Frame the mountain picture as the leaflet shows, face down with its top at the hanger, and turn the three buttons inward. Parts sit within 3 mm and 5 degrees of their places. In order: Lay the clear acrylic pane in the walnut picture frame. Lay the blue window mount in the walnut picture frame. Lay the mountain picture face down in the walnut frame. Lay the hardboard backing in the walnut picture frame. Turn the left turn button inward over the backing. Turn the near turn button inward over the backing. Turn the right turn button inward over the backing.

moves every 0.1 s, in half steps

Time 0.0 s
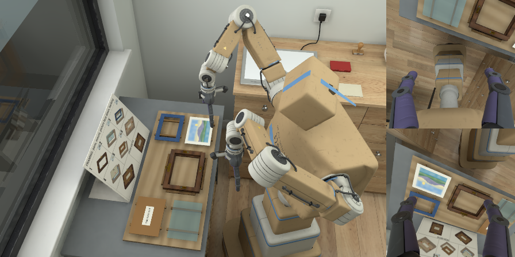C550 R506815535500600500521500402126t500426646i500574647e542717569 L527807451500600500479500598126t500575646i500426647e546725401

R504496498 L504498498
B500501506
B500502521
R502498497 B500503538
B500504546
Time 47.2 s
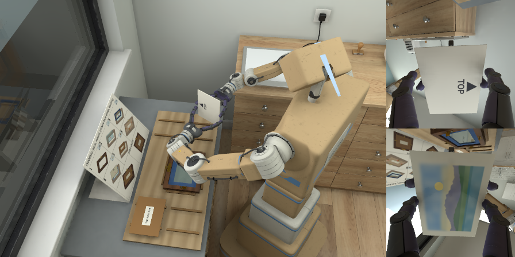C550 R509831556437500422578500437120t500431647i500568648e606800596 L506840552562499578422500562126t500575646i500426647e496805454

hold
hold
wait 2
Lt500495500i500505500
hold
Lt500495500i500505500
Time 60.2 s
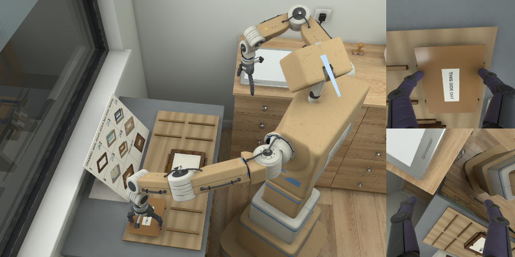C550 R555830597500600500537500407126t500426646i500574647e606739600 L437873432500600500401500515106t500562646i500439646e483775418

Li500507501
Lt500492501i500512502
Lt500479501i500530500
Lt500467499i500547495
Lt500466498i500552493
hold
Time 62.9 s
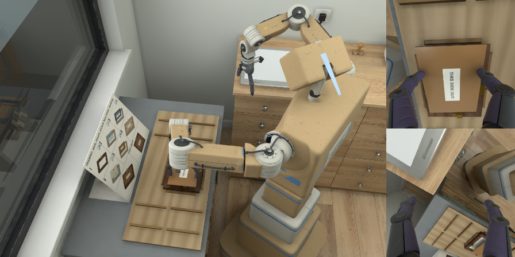C550 R555830597500600500537500407126t500426646i500574647e605739600 L477864486502600492401503515101t500559646i500442646e482768445

L502508507
hold
hold
hold
L502500507
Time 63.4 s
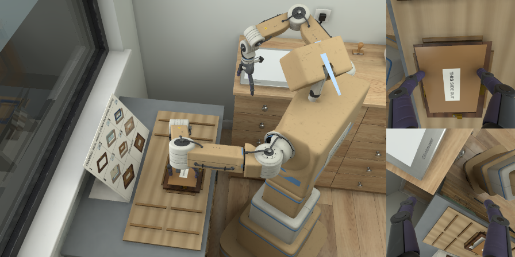C550 R555830597500600500537500407126t500426646i500574647e606739600 L477865486501600492401503515101t500559646i500442646e482769446

L502504514501498498500
L502506514
L504506511
L505504506
L503502502
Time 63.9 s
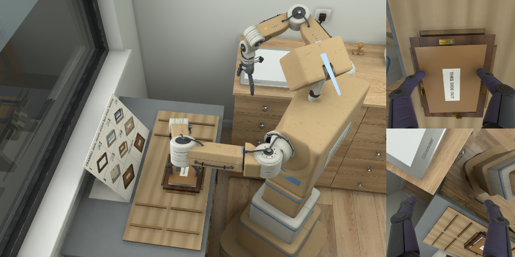C550 R555830597500600500537500407126t500426646i500574647e605739600 L477867489502600493401503514101t500559646i500442646e483770449

L500500503
L499500502502500501500
L500504500506502502500
L503510500509500504500
L504510498510500503500
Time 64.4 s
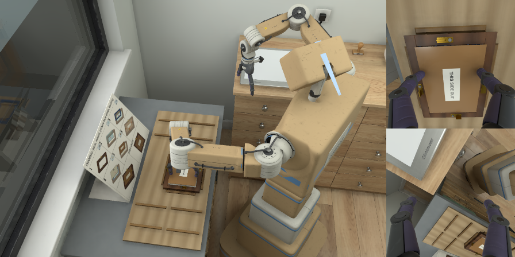C550 R555830597500600500537500407126t500426646i500574647e605739600 L477870490501600497401501514101t500559646i500442646e482771447

L504506498509500502500
L503504500507500500500
L503504500506500499500
hold
hold
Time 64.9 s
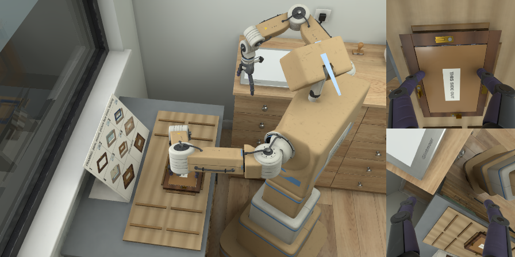C550 R555830597500600500537500407126t500426646i500574647e605739600 L477871490501600502401501515101t500559646i500442646e482773444

L503498500t500468499i500550493
L503496500t500477501i500538498
Lt500494502i500513503
L503492500t500505500i500495501
L500478497t500507500i500491500
L494464491500500503500t500508499i500490499
L477466468499500504500t500504499i500494499
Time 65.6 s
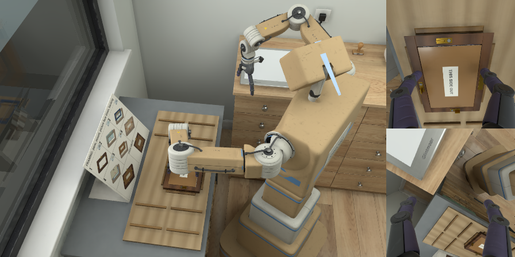C550 R555830597500600500537500407126t500426646i500574647e605739600 L477867490500600502401500515114t500566647i500435647e481770442

L455476444500500507500t500500499i500499499
L443490430500500507500t500499500
L446502432500500507500
L462516451
L482524477
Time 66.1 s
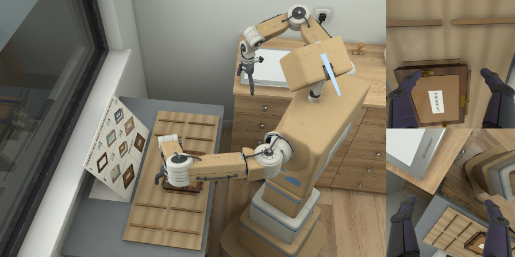C550 R555830597500600500537500407126t500426646i500574647e605739600 L464866474495600502401495515115t500566646i500434646e481769429

L497518500499500502500
L506504515
L508496523
L508496523
L503496522
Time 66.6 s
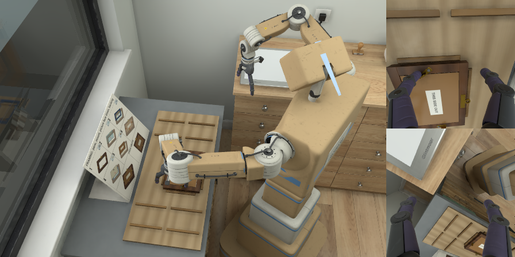C550 R555830597500600500537500407126t500426646i500574647e605739600 L464869478494600501401494515115t500566646i500434646e481771433

L498496519
L495496516
L496498512i500501501
L497498508
L498496503
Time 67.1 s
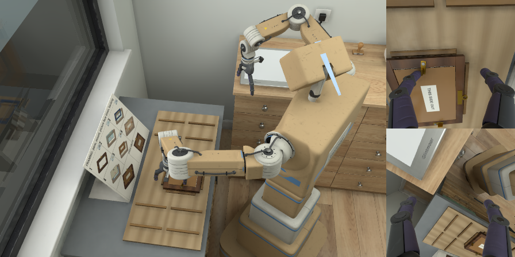C550 R555830597500600500537500407126t500426646i500574647e605739600 L462869481494600501401494515116t500566646i500434647e481771437

hold
hold
hold
hold
L500496500
L500494500
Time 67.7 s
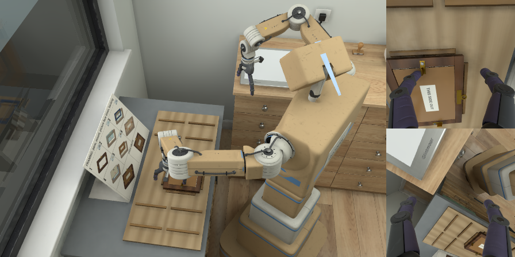C550 R555830597500600500537500407126t500426646i500574647e605739600 L462869482494600501401494515116t500566646i500434647e481771437

L503488500i500502500
L504482498
L506476499i500501500
L514480508i500499500e500488510
L524486518e502490517
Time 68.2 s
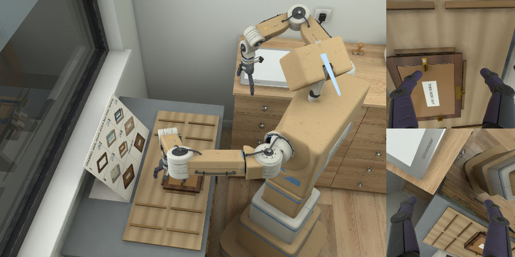C550 R555830597500600500537500407126t500426646i500574647e605739600 L463865482494600501401494515114t500566646i500436647e481769437

L539490532e503498530
L554494545e505502544
L567498558
L570498563
L568502559
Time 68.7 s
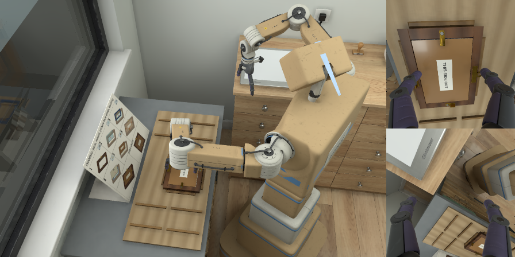C550 R555830597500600500537500407126t500426646i500574647e605739600 L476865495494600501401494515115t500566646i500435647e482769448

L558506549
L539516532
L518524513
L496516505502500501500
L485504504
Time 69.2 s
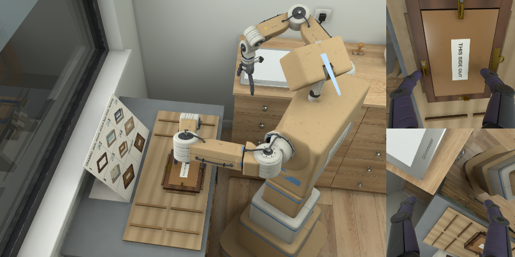C550 R555830597500600500537500407126t500426646i500574647e605739600 L484869503494600501401494514115t500566646i500435647e485773456

L480496503
L479496502
L478496499i500501500
L484498495
L486498492
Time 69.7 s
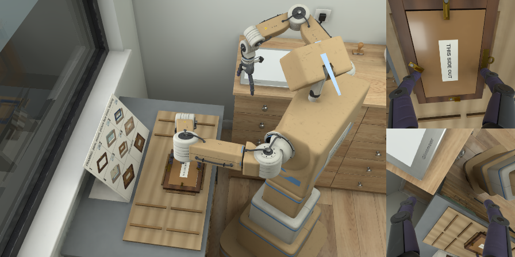C550 R555830597500600500537500407126t500426646i500574647e606739600 L478869504494600501401494515116t500566646i500434647e485773456

L490498490i500502500
L493496492
L498496493
hold
hold
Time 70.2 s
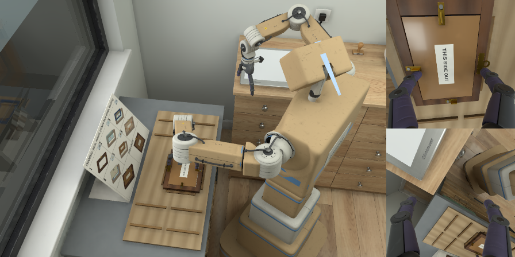C550 R555830597500600500537500407126t500426646i500574647e606739600 L476869502494600501401493515114t500566646i500435647e484772455

hold
hold
Li500499500
hold
L502498497
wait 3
L502490501
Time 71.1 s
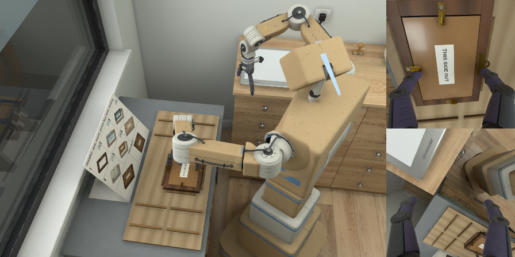C550 R555830597500600500537500407126t500426646i500574647e606739600 L476869502494600501401494514115t500566646i500435647e484772454

L503482502
L508478509
L515478514498500499500
L529482532498500496500
L542488551498500493500
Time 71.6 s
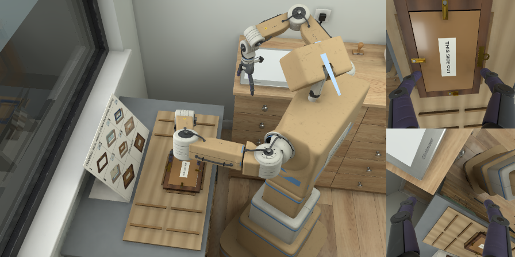C550 R555830597500600500537500407126t500426646i500574647e606739600 L479865506495600501401495515115t500566646i500435647e485770458

L553496562499500492500
L558498569499500492500
L556502565499500492500
L548508556499502492500
L531518536
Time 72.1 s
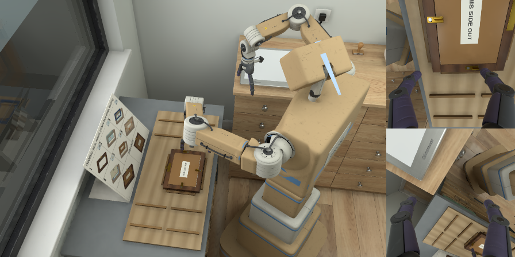C550 R555830597500600500537500407126t500426646i500574647e605739600 L493866523503600499401503515115t500566646i500435647e495773476

L513524512501500498500
L502516491
L497504480
L496498475
L496498472e486492482
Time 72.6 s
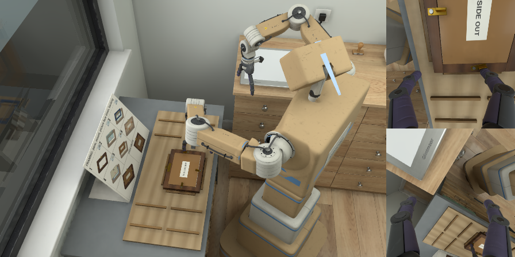C550 R555830597500600500537500407126t500426646i500574647e606739600 L494870523504600499401504515115t500566646i500435647e495776475

L500496473
L505496476
L507498480
L508498483
L507498488
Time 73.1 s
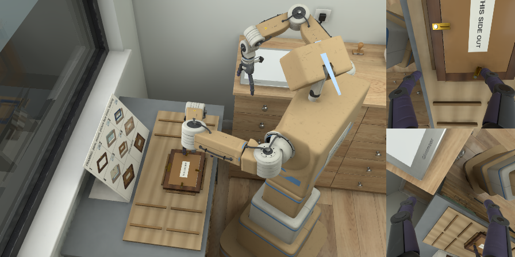C550 R555830597500600500537500407126t500426646i500574647e606739600 L494870518504600499401504515115t500566646i500435647e492774470

L506498492
hold
hold
hold
hold
L504496498
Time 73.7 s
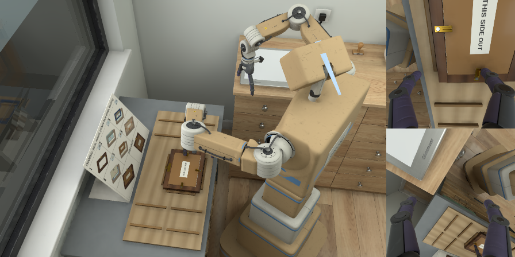C550 R555830597500600500537500407126t500426646i500574647e605739600 L495870517504600499401504515115t500566646i500435647e491774470

L504492498
L501488498
L500482497
L500476497
L500468497
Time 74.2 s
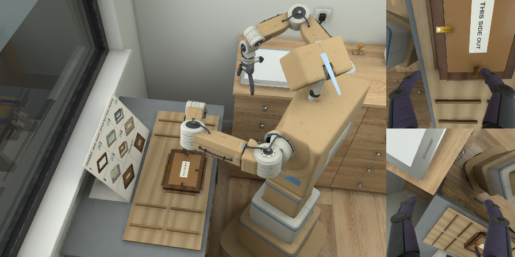C550 R555830597500600500537500407126t500426646i500574647e605739600 L495866517504600499401504515115t500566646i500435647e491773469

L500458497e497470500
L497440488e492448494
L491428476e489430482
L480430450499500502500
L470440427e473446432
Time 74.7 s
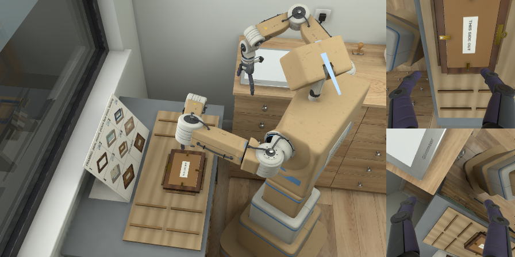C550 R555830597500600500537500407126t500426646i500574647e605739600 L492851512503600499401503515115t500566646i500434647e487759463

L463456412499500502500e475456421
L460466407499500502500e480464417
L460470410499500502500
L466472419499500502500
L476478439
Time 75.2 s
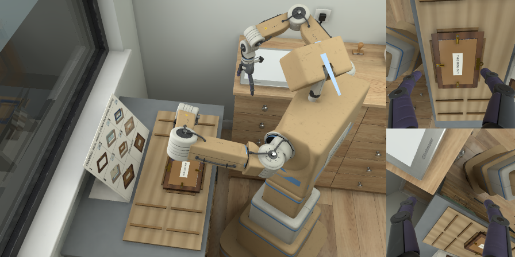C550 R555830597500600500537500407126t500426646i500574647e606739600 L482842489501600500401501515115t500566646i500434647e482750440

L484486461499500502500
L493492480
hold
hold
hold
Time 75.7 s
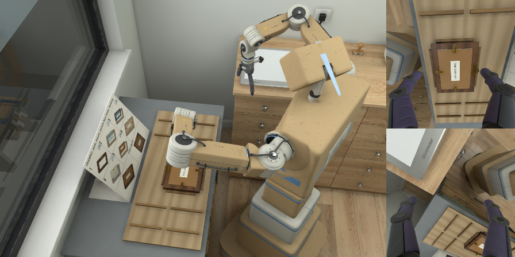C550 R555830597500600500537500407126t500426646i500574647e605739600 L480841484500600499401500515115t500566646i500434647e482749435

hold
hold
hold
hold
hold
